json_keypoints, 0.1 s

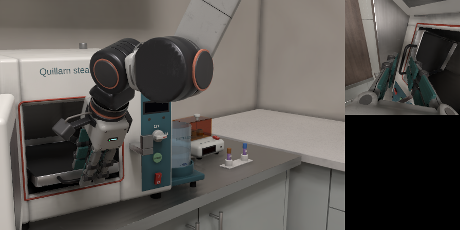R 116 -640 142, -12 -56 -82, -17 -80 58, 30. Camera 548 24 398, -69 -70 -19, -71 70 0
{"arm": {"points": [130.8, -572.3, 239.7, 120.6, -619.8, 127.2, 112.3, -659.8, 155.9]}}

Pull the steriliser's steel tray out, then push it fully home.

{"arm": {"points": [128.2, -584.1, 224.2, 118.1, -631.6, 111.7, 109.8, -671.6, 140.4]}}
